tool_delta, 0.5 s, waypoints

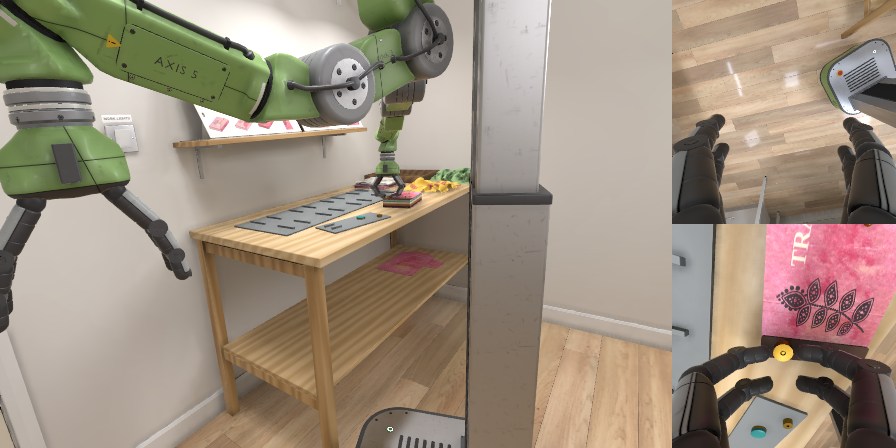R 188 284 1428, -3 99 -10, 94 0 -34, 25, tips 18 -21 131, 18 21 131, -18 20 131, -18 -20 130. L -243 129 327, 0 100 0, 80 0 61, 126, tips 18 74 147, 18 -74 147, -18 -74 147, -18 74 147. Base. Camera 324, -2 25 97, 100 7 0

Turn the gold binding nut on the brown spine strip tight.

R510516499487500376499t500500500i500500500m500500500r500499500 L500500500 B500500500
